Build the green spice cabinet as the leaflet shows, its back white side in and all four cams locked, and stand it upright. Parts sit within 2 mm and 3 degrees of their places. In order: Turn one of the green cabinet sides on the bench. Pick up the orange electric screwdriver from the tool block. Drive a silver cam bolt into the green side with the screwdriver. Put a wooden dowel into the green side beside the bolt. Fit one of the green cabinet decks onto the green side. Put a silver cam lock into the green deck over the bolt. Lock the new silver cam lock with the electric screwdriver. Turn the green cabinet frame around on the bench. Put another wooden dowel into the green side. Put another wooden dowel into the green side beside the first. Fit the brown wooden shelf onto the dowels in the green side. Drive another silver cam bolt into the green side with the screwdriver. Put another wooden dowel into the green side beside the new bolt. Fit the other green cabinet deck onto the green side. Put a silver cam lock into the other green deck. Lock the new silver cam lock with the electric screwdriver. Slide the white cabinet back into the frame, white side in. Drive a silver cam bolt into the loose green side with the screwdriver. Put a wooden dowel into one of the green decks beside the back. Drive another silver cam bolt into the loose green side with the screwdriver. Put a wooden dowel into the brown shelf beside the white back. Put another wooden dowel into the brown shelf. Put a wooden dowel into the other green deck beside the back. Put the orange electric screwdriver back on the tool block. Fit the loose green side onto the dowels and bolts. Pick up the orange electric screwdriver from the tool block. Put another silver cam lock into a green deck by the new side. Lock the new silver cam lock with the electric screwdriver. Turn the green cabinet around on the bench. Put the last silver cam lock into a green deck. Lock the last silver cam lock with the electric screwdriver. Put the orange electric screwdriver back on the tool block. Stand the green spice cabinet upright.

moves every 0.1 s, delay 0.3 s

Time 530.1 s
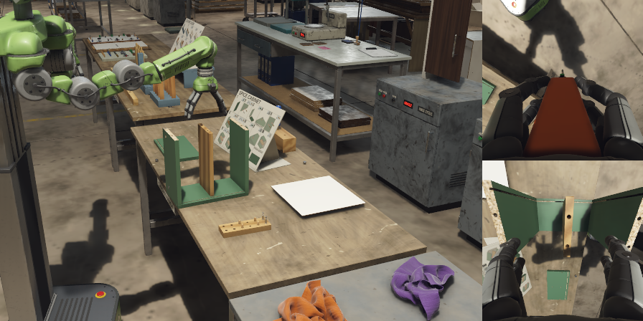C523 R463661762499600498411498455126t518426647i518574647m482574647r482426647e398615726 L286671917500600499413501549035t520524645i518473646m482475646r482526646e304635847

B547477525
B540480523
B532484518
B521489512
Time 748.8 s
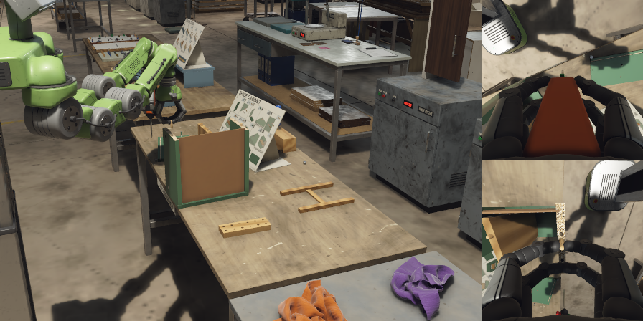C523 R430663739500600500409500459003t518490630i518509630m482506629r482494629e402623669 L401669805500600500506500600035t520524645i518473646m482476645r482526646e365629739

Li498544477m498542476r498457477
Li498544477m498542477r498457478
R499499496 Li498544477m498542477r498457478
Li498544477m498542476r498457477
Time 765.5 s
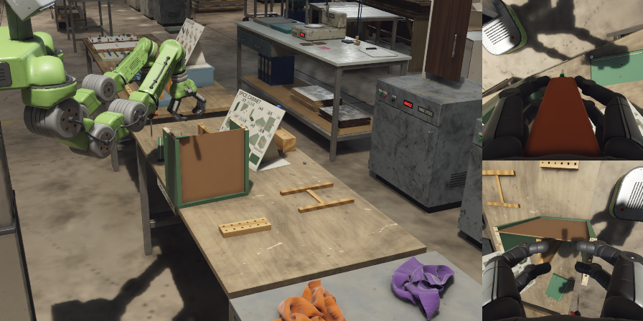C523 R452652727522597513415525455036t519474630i518526630m482526630r482474630e407630660 L401669805500600500507500600035t520524645i518473646m482476645r482526646e365629739

R539468484509496486500 Li497544478m497542477r497457478
R539468484509497486500 Li497544478m497542477r497457478
R539469484509497486500 Li497544477m497542476r497457478
R539469484509496486500 Li497544477m497542476r497457478
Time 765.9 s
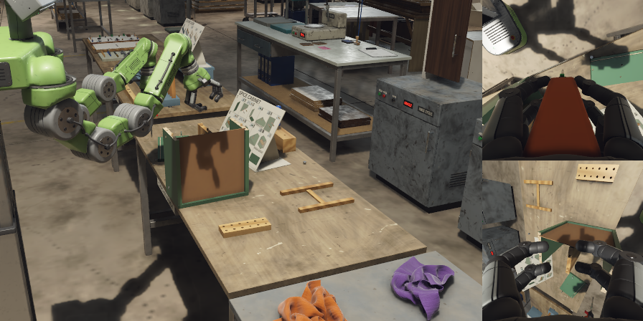C523 R470639722540588526425548455036t519474630i518526630m482526630r482474630e412632656 L401669805500600500506500600035t520524645i518473646m482476645r482526646e365629739

R538469484508496486500 Li497544477m497542476r497457478
R539468484509496485500 Li497544477m497542476r497457478
R539469484509496485500 Li497544478m497542477r497457478
R538469484509497486500 Li497544478m497542477r497457478
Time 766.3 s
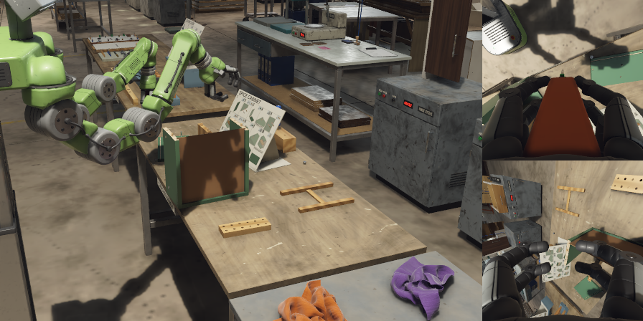C523 R489625716555573539439568458036t519474630i518526630m482526630r482474630e419634651 L401669805500600500506500600035t520524645i518473646m482476645r482526646e365629739

R534471485508497488500 Li497544477m497542476r497457478
R528477488507497490500 Li497544477m497542476r497457478
R519483491505498492500 Li497544477m497542476r497457478
R510491494503499495500 Li497544477m497542476r497457478
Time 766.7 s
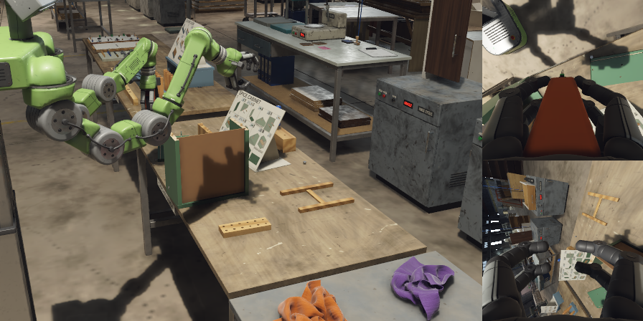C523 R506611710566555551457583465036t519474630i518526630m482526630r482474630e427635645 L401669805500600500506500600035t520524645i518473646m482476645r482526646e365629739

R503495496 Li497544478m497542477r497457478
Li497544478m497542477r497457478
Li497544477m497542476r497457478
Li497544477m497542476r497457478
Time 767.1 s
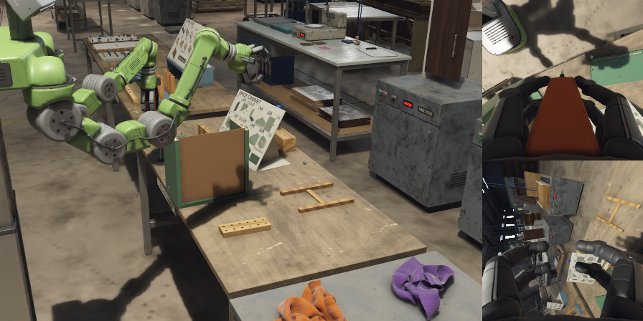C523 R514605708570546556466589469036t519474630i518526630m482526630r482474630e432635641 L401669805500600500506500600035t520524645i518473646m482476645r482526646e365629739

Li497544477m497542476r497457478
Li497544477m497542476r497457478 B503503500
Li497544478m497542477r497457478 B508507500
R500500500 Li497544477m497542476r497457478 B514512500
Li497544477m497542476r497457478 B519516500
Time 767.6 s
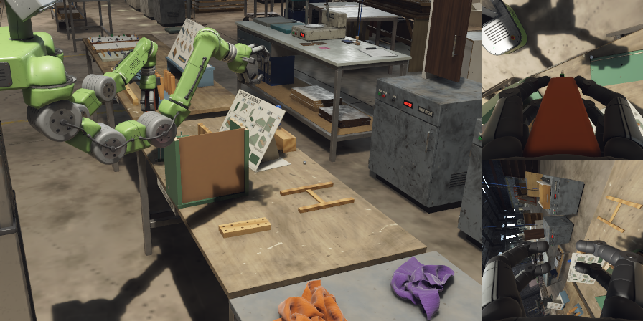C523 R514604708570545556467589469036t519474630i518526630m482526630r482474630e432635641 L401669805500600500506500600035t520524645i518473646m482476645r482526646e365629739

Re497498497 Li497544477m497542476r497457478 B523521500
Li497544477m497542476r497457478 B527524500
Li497544478m497542477r497457478 B532528500
Li497544478m497542477r497457478 B535531499
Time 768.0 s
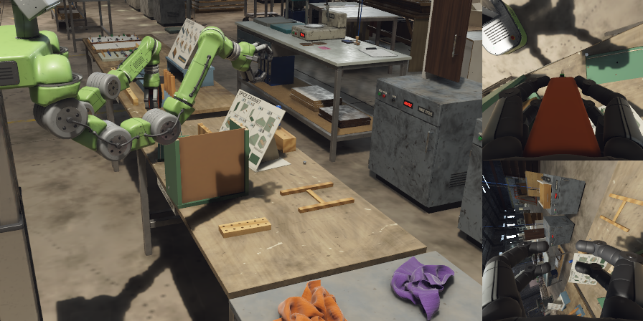C523 R518604715570545556467589469036t519474630i518526630m482526630r482474630e435635647 L405669812500600500507500600035t520524645i518473646m482476645r482526646e369629746

Li497544477m497542476r497457478 B538534499
Li497544477m497542476r497457478 B541536500
Li497544477m497542476r497457478 B545539500
Li497544477m497542476r497457478 B547542500
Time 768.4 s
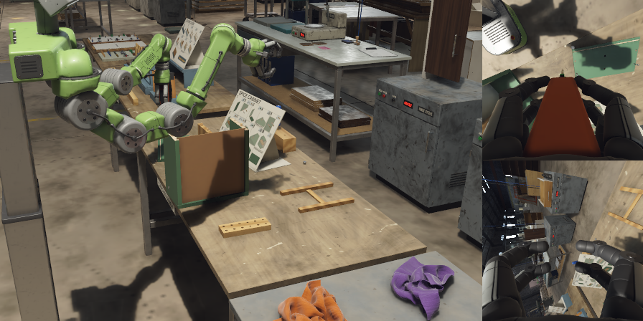C523 R527604732570545555467589469036t519474630i518526630m482526630r482474630e443634663 L414669830500600500507500600035t520524645i518473646m482476645r482526646e377629762

Li497544478m497542477r497457478 B550544499
Li497544478m497542477r497457478 B551544499
Li497544477m497542476r497457478 B552545500
Li497544477m497542476r497457478 B552546500
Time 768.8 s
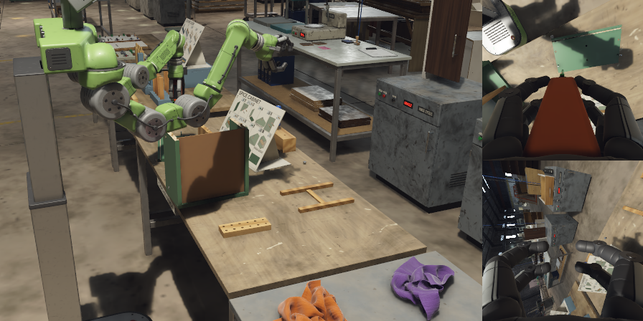C523 R539605756570545555467589469036t519474630i518526630m482526630r482474630e455634686 L426669854500600500507500600035t520524645i518473646m482476645r482526646e389629785

Li497544477m497542476r497457478 B553547499
Li497544477m497542476r497457478 B553547499
Li497544478m497542477r497457478 B552546500
Li497544478m497542477r497457478 B551544500
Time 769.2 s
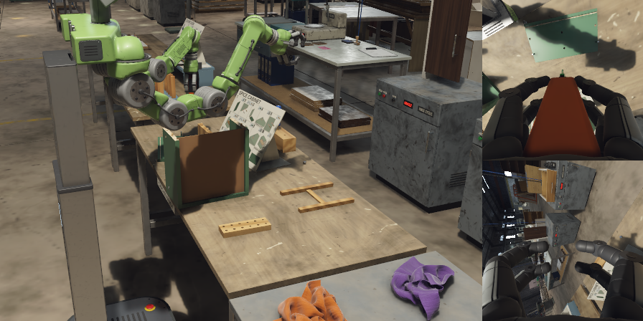C523 R554605783570545555466589469036t519474630i518526630m482526630r482474630e469634713 L440669881500600500507500600035t520524645i518473646m482476645r482526646e403629812

Li497544477m497542476r497457478 B549543500
Li497544477m497542476r497457478 B547542500
Li497544477m497542476r497457478 B545540499
Li497544478m497542477r497457478 B542537499
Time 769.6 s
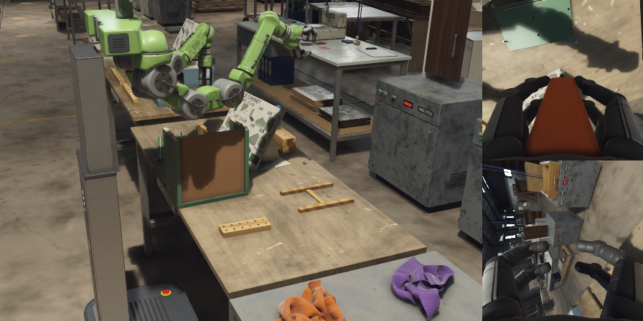C523 R568605811570546555466589469036t519474630i518526630m482526630r482474630e483634740 L455670908500600500507500600035t520524645i518473646m482476645r482526646e417629839

Li497544478m497542477r497457478 B539534500
Li497544477m497542476r497457478 B536531500
Li497544477m497542476r497457478 B532528500
Li497544477m497542476r497457478 B528525500
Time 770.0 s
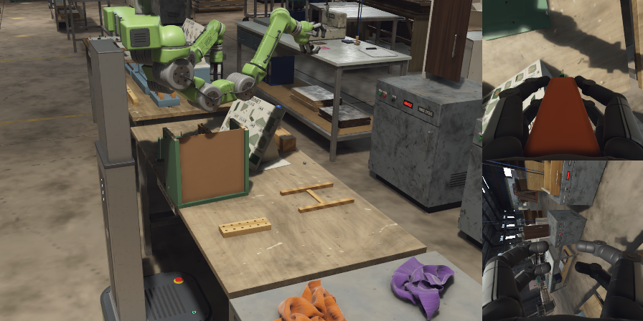C523 R580605833570545555466589469036t519474630i518526630m482526630r482474630e495634764 L467670931500600500507500600035t520524645i518473646m482476645r482526646e430629863

Li497544478m497542477r497457478 B523521500
Li497544478m497542477r497457478 B519516500
Li497544477m497542476r497457478 B514512500
Li497544477m497542476r497457478 B509508500
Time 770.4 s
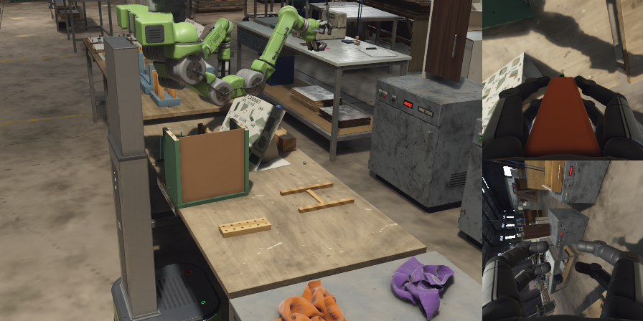C523 R588605849570546555466589469036t519474630i518526630m482526630r482474630e504634781 L475670947500600500507500600035t520524645i518473646m482476645r482526646e438629880

Li497544477m497542476r497457478 B504504499
Li497544478m497542477r497457478
Li497544478m497542477r497457478
Li497544477m497542476r497457478
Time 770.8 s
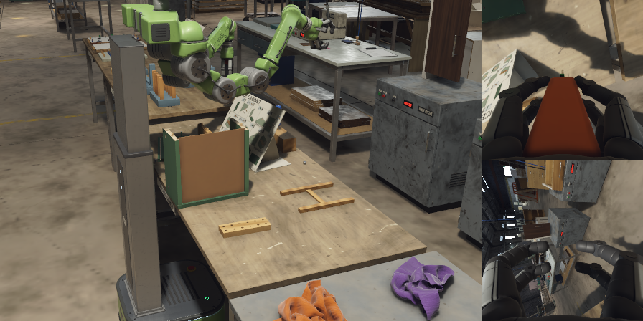C523 R592605856570546555466589469036t519474630i518526630m482526630r482474630e508635788 L479670954500600500507500600035t520524645i518473646m482476645r482526646e442629887

Li497544477m497542476r497457478
Li497544477m497542476r497457478
Li497544477m497542476r497457478
Li497544478m497542477r497457478
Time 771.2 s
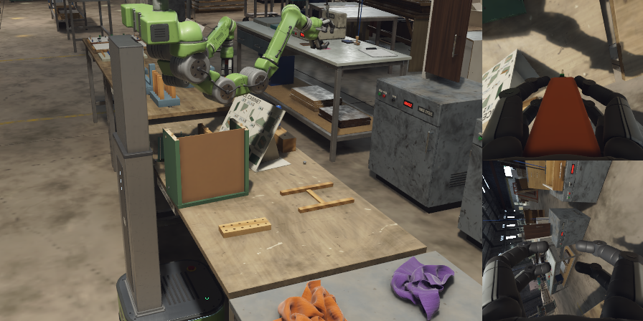C523 R591604855570545555467589469036t519474630i518526630m482526630r482474630e508634789 L478669953500600500507500600035t520524645i518473646m482476645r482526646e443629888

Li497544478m497542477r497457478
Li497544477m497542476r497457478
Li497544477m497542476r497457478
Li497544477m497542476r497457478
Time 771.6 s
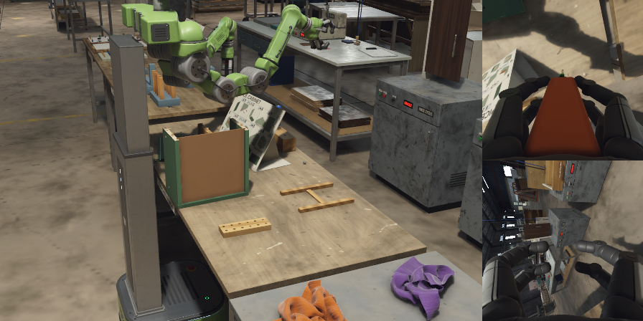C523 R592605856570545555466589469036t519474630i518526630m482526630r482474630e508634789 L479670954500600500507500600035t520524645i518473646m482476645r482526646e443629888

Li497544477m497542476r497457478
Li497544477m497542476r497457478
Li497544478m497542477r497457478
Li497544478m497542477r497457478
Li497544477m497542476r497457478
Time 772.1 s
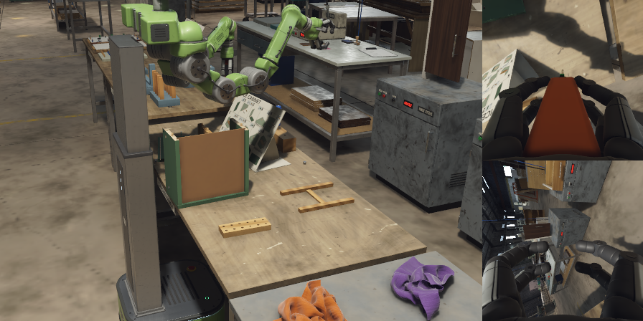C523 R592605855570545555466589469036t519474630i518526630m482526630r482474630e508634789 L479669953500600500507500600035t520524645i518473646m482476645r482526646e443629888

Li497544477m497542476r497457478
Li497544477m497542476r497457478
R499499499 Li497544477m497542476r497457478
Li497544478m497542477r497457478
Li497544478m497542477r497457478
R499499498 Li497544477m497542476r497457478
Li497544477m497542476r497457478
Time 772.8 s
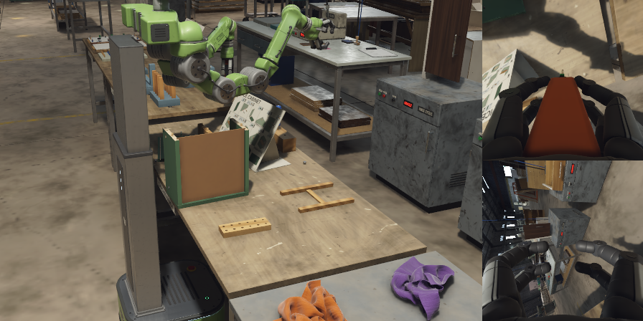C523 R592605855570545555466589469036t519474630i518526630m482526630r482474630e508634789 L479669953500600500507500600035t520524645i518473646m482476645r482526646e443629888

Li497544477m497542476r497457478
L502497497i497544477m497542476r497457478
L509497494502500501500i497544478m497542477r497457478
L520496490505501502500i497544478m497542477r497457478
L537493483508501502500i497544477m497542476r497457478
L550491477511501503500i497544477m497542476r497457478
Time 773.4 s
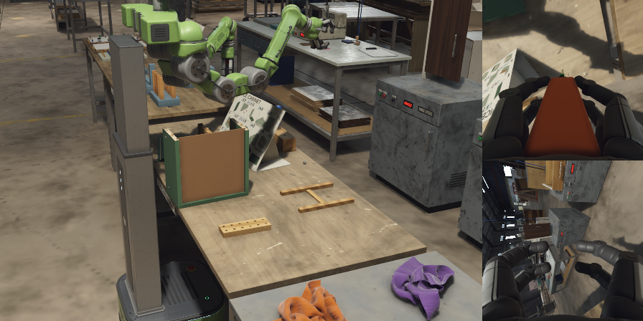C523 R591604856570545555466589469036t519474630i518526630m482526630r482474630e508634789 L479669953500600500507500600035t520524645i518473646m482476645r482526646e443629888

L555491473513501503500i497544477m497542476r497457478
L554491470512501502500i497544478m497542477r497457478
L552489468512502500500i497544477m497542476r497457478
L549488466512502498500i497544477m497542476r497457478
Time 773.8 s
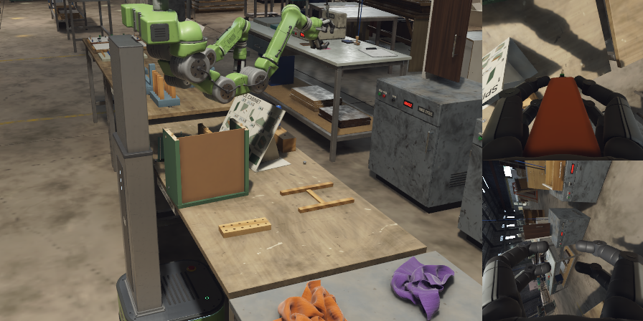C523 R592605856570545555466589469036t519474630i518526630m482526630r482474630e508634789 L497667946496599514509487599035t520524645i518473646m482476645r482526646e451631883

L547488464512502497500i497544477m497542476r497457478
L546487461512502497500i497544477m497542476r497457478
L545487459511502496500i497544477m497542476r497457478
L542486456510502494500i497544477m497542476r497457478
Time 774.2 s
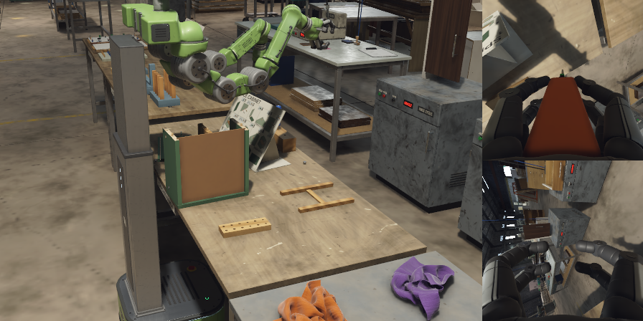C523 R592605855570546555466589469036t519474630i518526630m482526630r482474630e508634789 L520663933496595532511469594035t520524645i518473646m482476645r482526646e463634873

L539485454510503493500i497544477m497542476r497457478
L536486453509503493500i497544477m497542476r497457478
L534487452508502492500i497544477m497542476r497457478
L530494456505500493500i497544477m497542476r497457478
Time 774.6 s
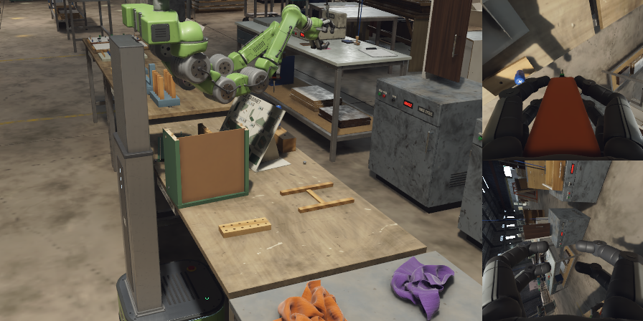C523 R592605855570546555466589469036t519474630i518526630m482526630r482474630e508634789 L540658915504588547511453587035t520524645i518473646m482476645r482526646e473636861

L520511466497497494500i497544477m497542476r497457478
L509527477489493496500i497544477m497542476r497457478
L500535487483491498500i497544477m497542476r497457478
L494536493481490499500i497544477m497542476r497457478
